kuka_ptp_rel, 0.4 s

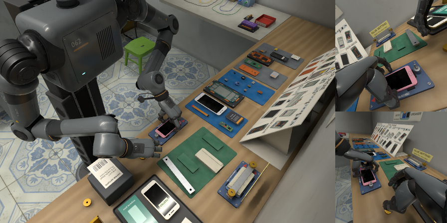R joints -19 12 -20 134 36 -78 1, 368 -67 77, -24 41 -88, 86 52 0, 43, tips 17 17 123, 26 77 124, 6 77 124, -15 77 121. L joints 11 60 -73 132 -13 -66 90, 365 106 22, 2 -8 -100, -100 4 -2, 34, tips 17 -14 112, 27 -83 116, 6 -44 73, -13 -40 66. Torso joints 749. Base. Camera 682 -429 819, -35 57 -75, 84 54 2

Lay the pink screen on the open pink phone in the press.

R: GRIP(43.6)
L: GRIP(41.5)
L: SET_thumb({thumb_x 0.6, thumb_y 3.6, thumb_z 1.6})
L: SET_index({index_x 0.4, index_y 1.1, index_z 0.3})
